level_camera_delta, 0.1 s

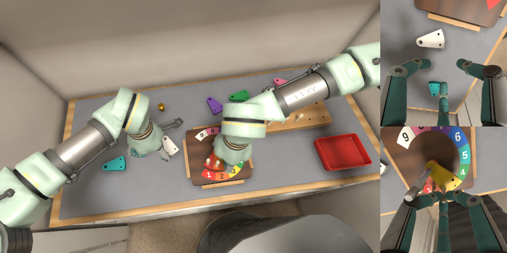R 79 567 163, -1 100 -3, 79 0 -61, 7, tips 0 -11 146, 11 6 145, -9 5 146. L -138 565 195, 0 100 0, 77 0 -63, 55, tips 0 36 146, 31 -18 146, -31 -18 146. Base. Camera 683, -5 90 43, 100 5 0

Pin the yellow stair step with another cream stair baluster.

R500504500500500500493t500511494i486492491m513491492 L500500500500500500501t500499500i500500500m501500500 B500500500
